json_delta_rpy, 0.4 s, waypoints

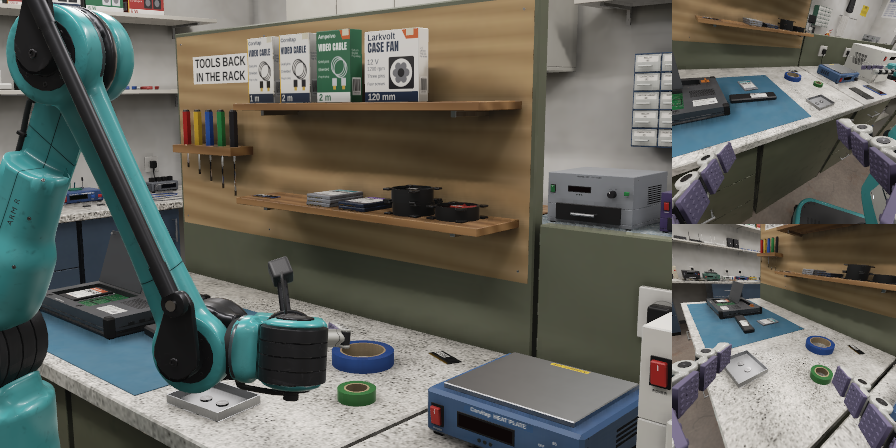R 159 -518 175, 98 11 -18, 9 -99 -13, 116. L 442 110 206, 16 -93 -33, -89 -28 36, 116. Camera -830 -598 471, 99 1 -16, 1 -100 -1

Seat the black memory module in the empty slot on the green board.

{"right": {"position": {"x": 0.1, "y": 0.1, "z": -6.5}, "rotation": {"roll": -0.1, "pitch": 0.0, "yaw": 0.0}}, "left": {"position": {"x": -0.3, "y": -0.2, "z": -6.0}, "rotation": {"roll": 0.0, "pitch": -0.1, "yaw": 0.0}}}
